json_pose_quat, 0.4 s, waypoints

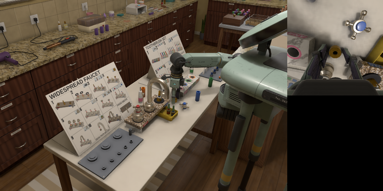R 582 -7 881, 0 0 -100, -51 86 0, 49. Base. Camera -210 918 1664, 64 -55 -54, -65 -76 0
{"arm": {"position": [0.582, -0.007, 0.881], "rotation": [0.001, 0.263, -0.965, 0.001], "gripper": 0.049}, "base": [0.000, 0.000, 0.000]}

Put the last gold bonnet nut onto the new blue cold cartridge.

{"arm": {"position": [0.581, -0.007, 0.879], "rotation": [0.000, 0.262, -0.965, 0.001], "gripper": 0.024}}
